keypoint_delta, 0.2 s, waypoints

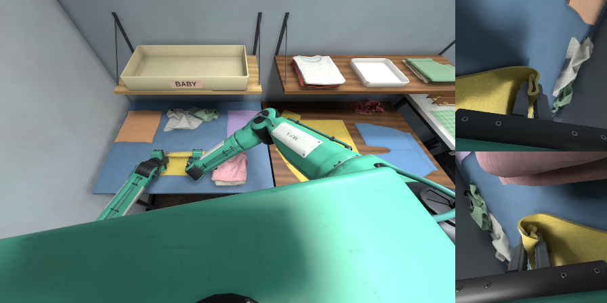R -163 767 428, -9 64 77, -4 77 -64, 11. L -346 767 426, 9 63 77, -4 -78 63, 8. Base. Camera 806, 0 87 50, 100 0 0

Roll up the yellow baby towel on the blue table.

R500501498500501500500494506 L500502498500500500499493506 B500500500
